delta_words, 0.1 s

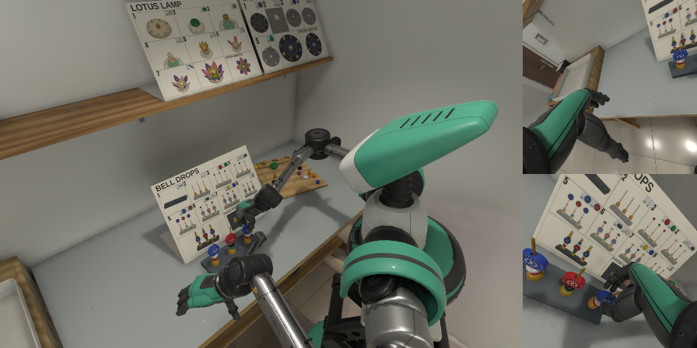R -53 786 818, -1 100 0, -64 -1 77, 27, tips 15 26 124, 24 67 126, 6 68 126, -10 41 64, -22 40 57. L -112 652 411, 1 100 -1, 95 -1 -31, 96, tips 15 12 123, 21 -106 124, 4 -106 125, -13 -107 122, -28 -104 102. Base. Camera 883, 0 56 83, 100 0 0

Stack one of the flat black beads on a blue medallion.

R right 1 up 16 near 1t500499500i500500500m500500500r500499502l500500500 L right 0
